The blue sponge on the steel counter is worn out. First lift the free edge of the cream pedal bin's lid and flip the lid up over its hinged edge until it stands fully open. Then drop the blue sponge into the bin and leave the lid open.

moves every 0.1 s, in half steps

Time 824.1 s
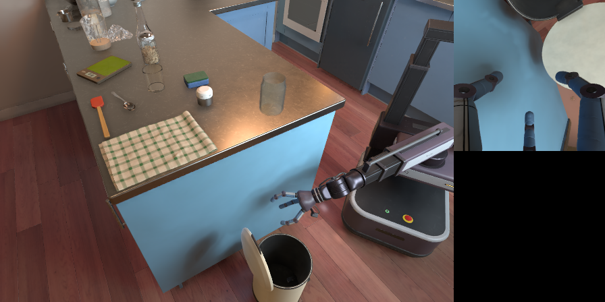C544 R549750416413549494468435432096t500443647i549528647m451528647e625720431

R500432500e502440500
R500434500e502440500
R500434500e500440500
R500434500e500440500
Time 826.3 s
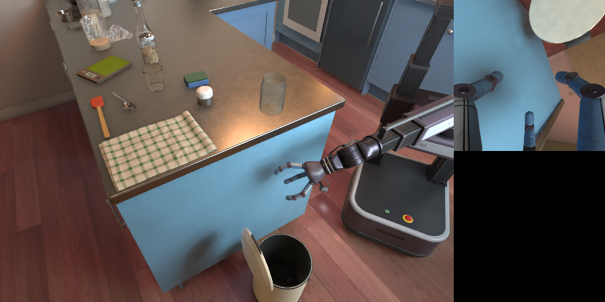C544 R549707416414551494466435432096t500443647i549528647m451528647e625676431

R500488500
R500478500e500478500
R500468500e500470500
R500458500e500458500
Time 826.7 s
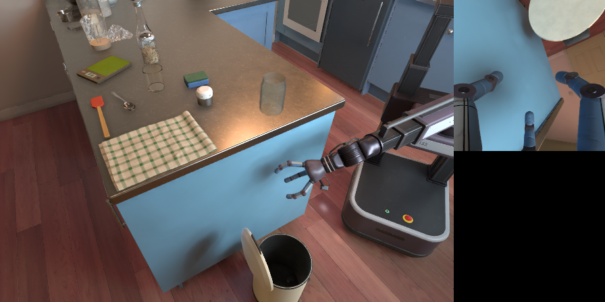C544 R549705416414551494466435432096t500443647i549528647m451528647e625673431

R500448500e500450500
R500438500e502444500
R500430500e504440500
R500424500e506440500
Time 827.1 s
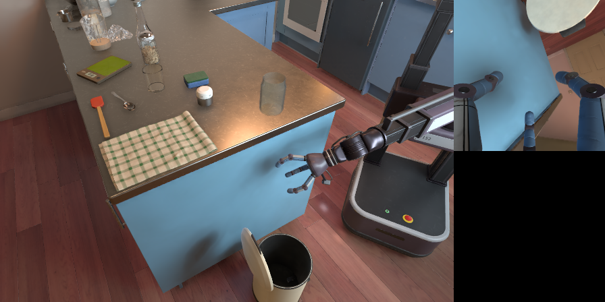C544 R549696416414550494467435432096t500443647i549528647m451528647e625665431

R500426500e504440500
R500432500e502440500
R500432500e502440500
R500434500e500440500
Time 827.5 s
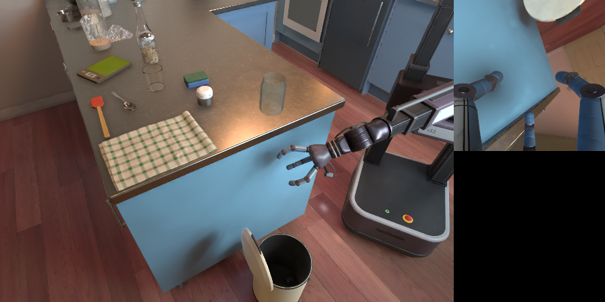C544 R549685416413549494468435432096t500443647i549528647m451528647e625655431

R500434500e500440500
R500434500e500440500
R500434500e500440498
R500434500e500440498
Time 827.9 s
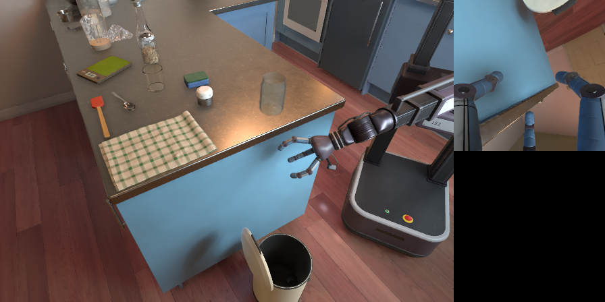C544 R549675416413549494468435432096t500443647i549528647m451528647e625645431

R500432500e500440498
R500432498e500440500
R500432498e500440500
R500432500e500440500
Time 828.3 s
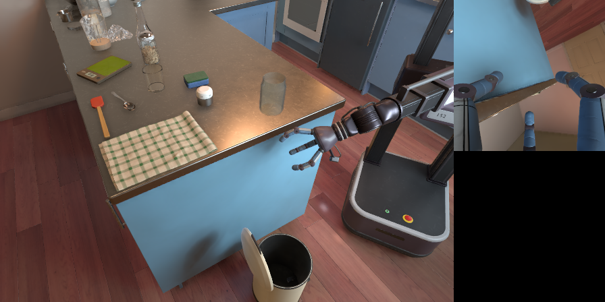C544 R549665416413549494468435432096t500443647i549528647m451528647e625635431

R500434500e500440500
R500434500e500440500
R500436500e500440500
R500434500e500440500
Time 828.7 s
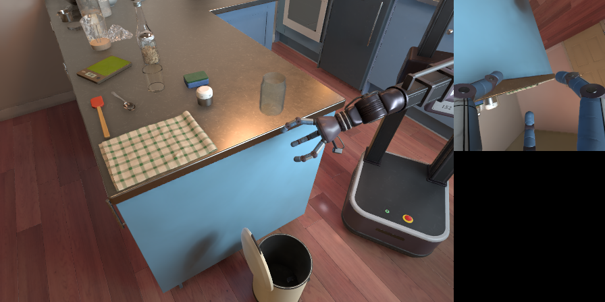C544 R549655416413549494468435432096t500443647i549528647m451528647e625625431

R500432500e500440500
R500432500e500440500
R500434500e500440500
R500434500e500440500
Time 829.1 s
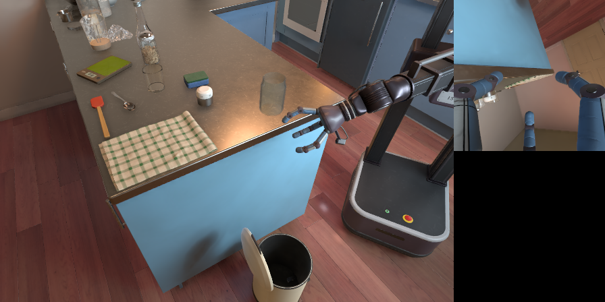C544 R549645416413549494468435432096t500443647i549528647m451528647e625615431

R500434500e500440500
R498434500e500440500
R500436500e500440500
R500442500e498440498
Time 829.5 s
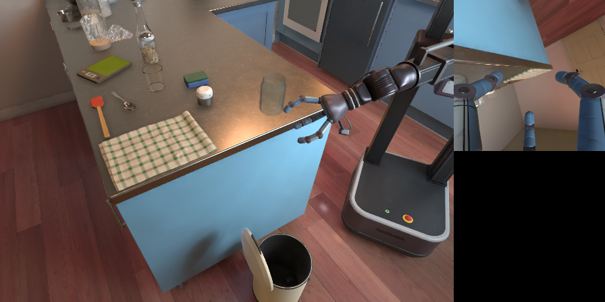C544 R549635416413549494467435432096t500443647i549528647m451528647e625605431

R500452500e496446498
R500462500e496458498
R500476500e498474500
R500488500
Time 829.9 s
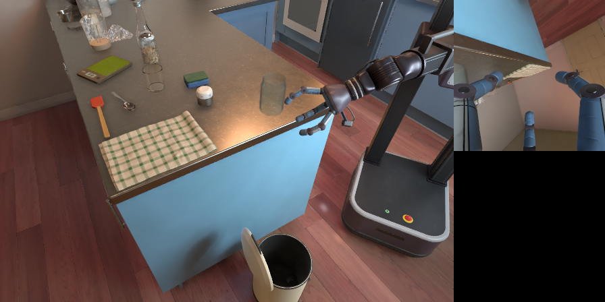C544 R549628416414551494466435432096t500443647i549528647m451528647e625597431

hold
hold
R476500504492502501500
R449498510484506499500
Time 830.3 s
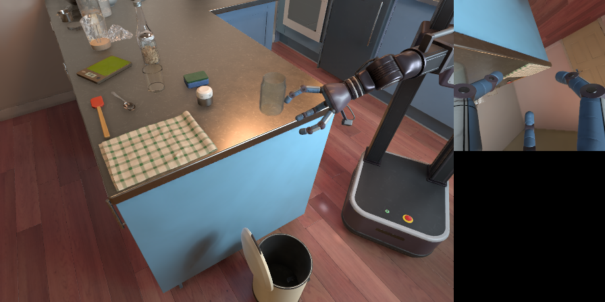C544 R548628416414551494466434433096t500443647i549528647m451528647e624596431

R413498520472510500500
R388496528462512499500
R376492537456514499500
R373490543454516501500
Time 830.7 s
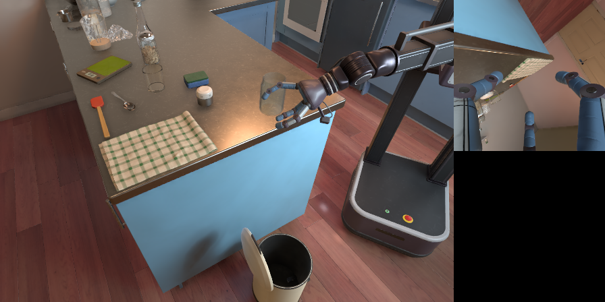C544 R531627421414549490461422450096t500443647i549528647m451528647e610596435

R375488551454516501500
R380484559454516501500
R382482566454518503500
R385482572456518503500
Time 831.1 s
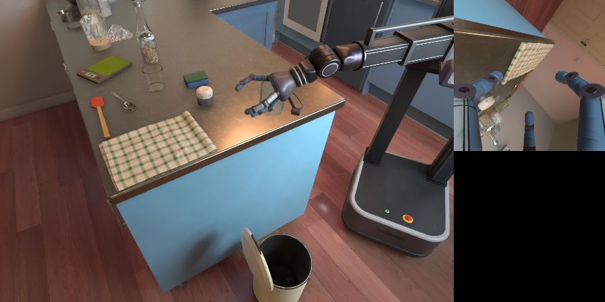C544 R511624430412545486459412476096t500443647i549528647m451528647e591596444

R389482578456520503500
R392482586456520503500
R398482593456520501500
R403484597458520501500
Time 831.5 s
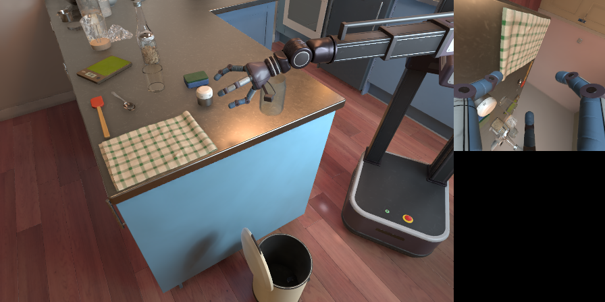C544 R494622444410541485458409502096t500443647i549528647m451528647e575596456

R407486601460520501500
R411488606462520501500
R415490610462520499500
R422494614462518497500
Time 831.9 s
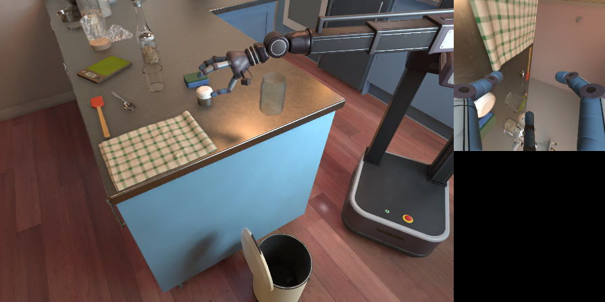C544 R479620461408538486460413527096t500443647i549528647m451528647e562596470

R428498617462518495500
R432502621463518493500
R437508625465516490500
R443512624465516488500
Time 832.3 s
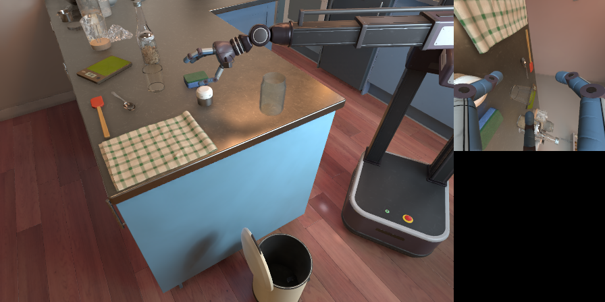C544 R468620481409539487460422548096t500443647i549528647m451528647e551596486

R449518628465512484500
R457526629465510480500
R467534631466506474500
R479540626468502470500
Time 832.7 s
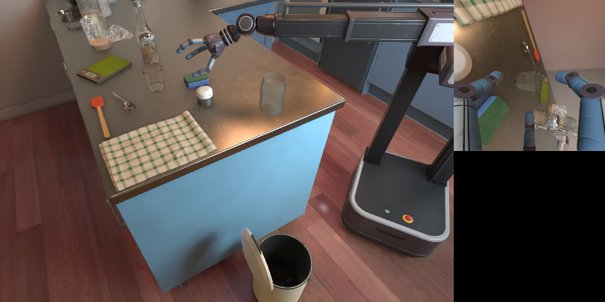C544 R461625502413546483455438564096t500443647i549528647m451528647e541596506

R494544611472498468500
R507544594476494468500
R513538569482492471500
R515530549486492477500
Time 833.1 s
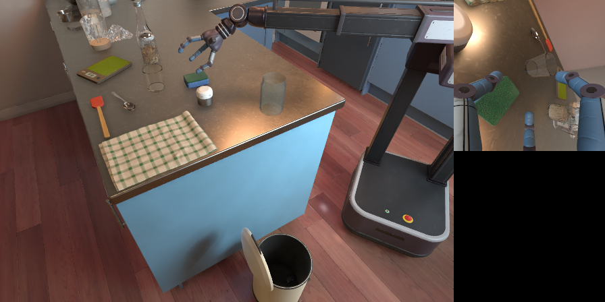C544 R462632517422557474444456570096t500443647i549528647m451528647e535596526

R512518525
hold
hold
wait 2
R500500494
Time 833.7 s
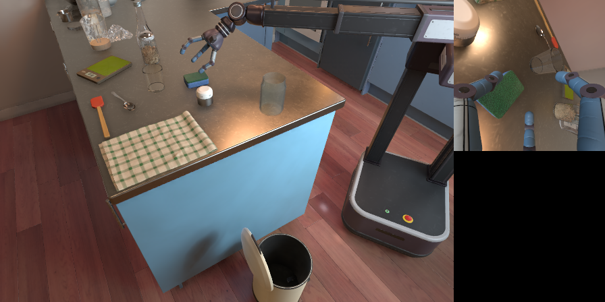C544 R464633519425560471441460570096t500443647i549528647m451528647e534596531

R499500490
hold
hold
R500500498500500500500
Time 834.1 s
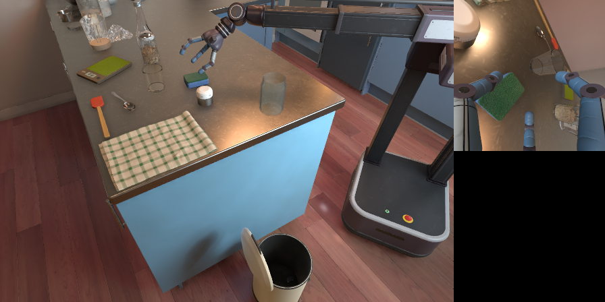C544 R464633518425560471441460570096t500443647i549528647m451528647e534596530

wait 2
R500506500
R500518500e500518500
R500538500e500536500
R500556500e498550498
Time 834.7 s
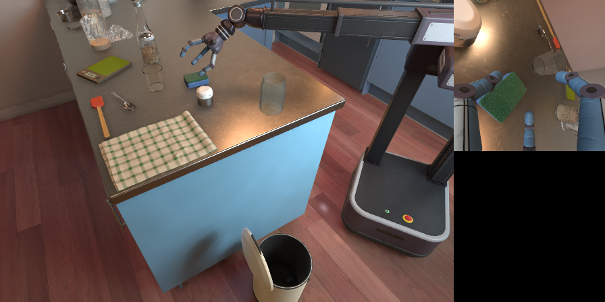C544 R464637518425560471441460570096t500443647i549528647m451528647e534599530

R500568500e496558498
R500568500e496560498
R500560500e500560500
R500544500e502548500
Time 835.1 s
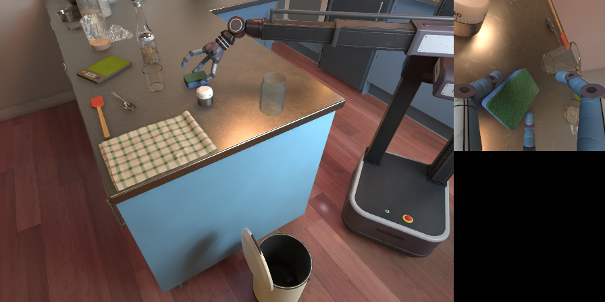C544 R464647518426561471441460570096t500443647i549528647m451528647e534609530

hold
hold
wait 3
R500498500t500501500
Rt500505500i496497500m505497500
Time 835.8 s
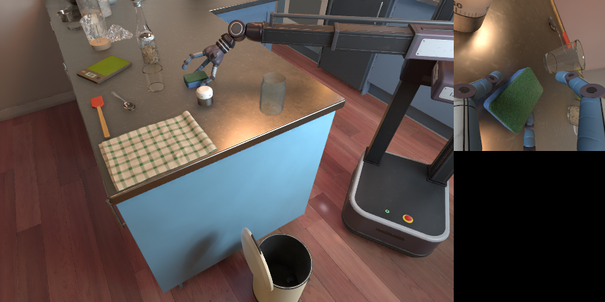C544 R464649518425560471441460570096t500444647i549528647m451528647e534612530

Rt500503500i499499500m501499500
Rt500507500i495497500m505497500
R500498500500500500500t500510500i491495500m509495500
Rt500509500i491495500m510494500
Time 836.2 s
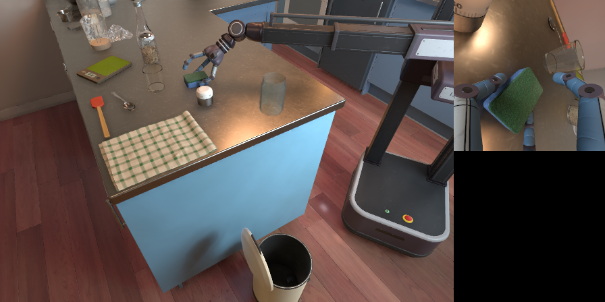C544 R464649518425560471441460570082t500452647i543525647m457525647e534612530

Rt500511500i490494500m510494500
Rt500512500i489494500m511494500
Rt500513499i489494499m511493499
Rt500512499i490494499m511493499
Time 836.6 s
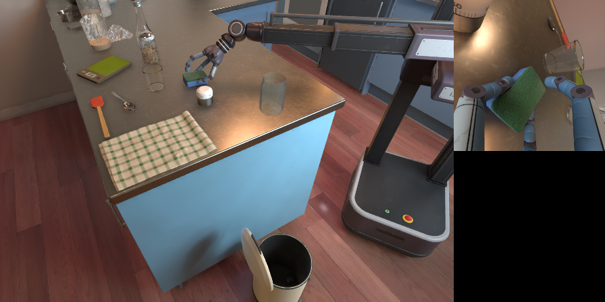C544 R464649518425560471441460570058t500463647i531518647m467521647e534612530

Rt500505498i495497498m505495498
Rt500509498i492495498m510492497
Rt500512496i490494496m513489495
Rt500511497
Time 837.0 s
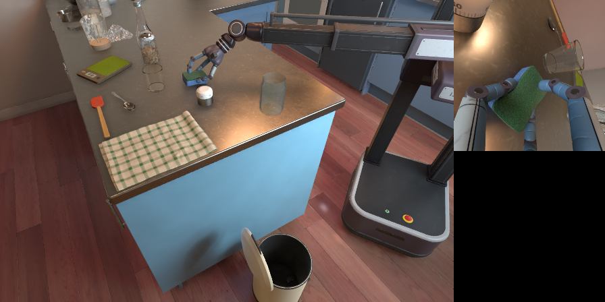C544 R464649518425560471441460570042t500469646i521512645m473519646e534612530

Rt500510497i494497498m511491496
hold
Rt500508498i498499500m508491497
Rt500508498m508491497
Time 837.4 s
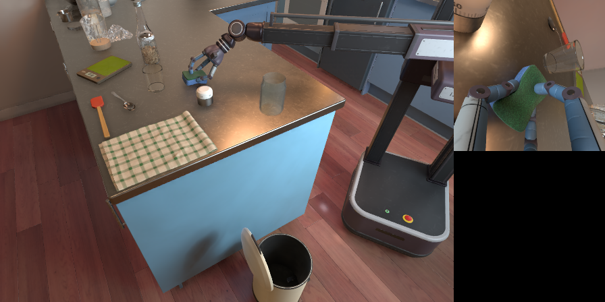C544 R464649518425560471441460570033t500472646i515509643m477518645e534612530

Rt500508498i499499500
Rt500508498i498499500m508491497
R502494500i499499500m507492497
R502482500t500506498i501501501m505493498e500482500
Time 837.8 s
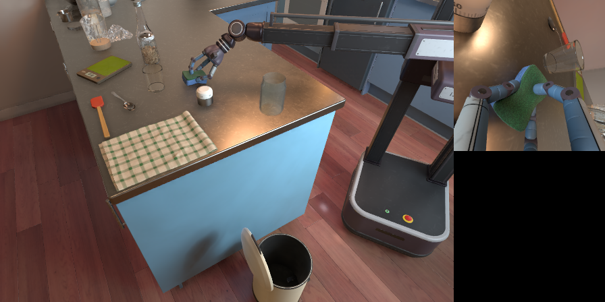C544 R464649518425560471441460570030t500474646i514508643m479517645e534612530

R502464500t500505499i504502502m503494499e500464500
R500446498t500503499i505503502m501494499e502452500
R500434498t500503500m501495500e502442500
R500430498i503502501m501494499e502440500
